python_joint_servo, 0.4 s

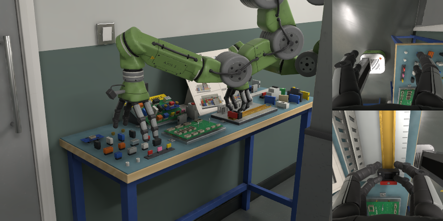R joints -7 -35 65 70 134 123 -35, 400 -171 57, 1 -6 -100, -100 1 -1, 28, tips 18 -22 147, 18 22 146, -18 23 144, -18 -21 145. L joints 58 -26 77 62 121 147 -120, 275 518 164, 1 0 -100, 100 -4 1, 126, tips 18 74 147, 18 -74 147, -18 -74 147, -18 74 147. Torso joints 825. Base. Camera -558 1181 545, 69 -66 -29, -69 -72 -1
right.servo_j([-0.126, -0.618, 1.128, 1.217, 2.343, 2.138, -0.617])
right.gripper.move(0.028)
right.move_thumb(0.018, -0.022, 0.147)
right.move_index(0.018, 0.022, 0.146)
right.move_middle(-0.018, 0.023, 0.144)
right.move_ring(-0.018, -0.021, 0.145)
left.servo_j([1.017, -0.450, 1.336, 1.077, 2.105, 2.568, -2.099])
left.gripper.move(0.126)
left.move_thumb(0.018, 0.074, 0.147)
left.move_index(0.018, -0.074, 0.147)
left.move_middle(-0.018, -0.074, 0.147)
left.move_ring(-0.018, 0.074, 0.147)
torso.move(0.825)
base.move(0.000, 0.000, 0.000)

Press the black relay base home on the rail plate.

right.servo_j([-0.149, -0.652, 1.189, 1.221, 2.268, 2.218, -0.645])
right.gripper.move(0.050)
right.move_thumb(0.018, -0.033, 0.147)
right.move_index(0.018, 0.033, 0.146)
right.move_middle(-0.018, 0.040, 0.149)
right.move_ring(-0.018, -0.041, 0.148)
left.servo_j([1.019, -0.453, 1.345, 1.074, 2.101, 2.575, -2.105])
torso.move(0.824)
